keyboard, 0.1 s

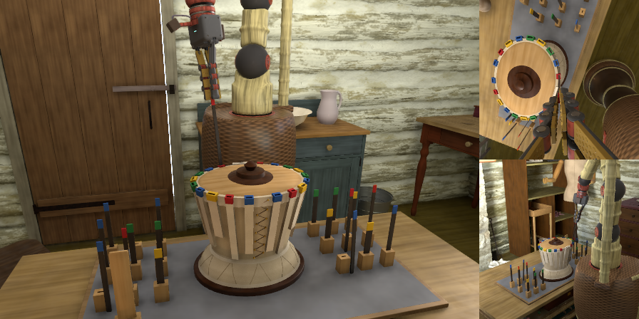R -68 102 853, 12 98 -13, -51 17 84, 2. Base. Camera 551, 0 32 95, 100 0 0

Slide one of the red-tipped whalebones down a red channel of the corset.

> d1 f13 s2 x2
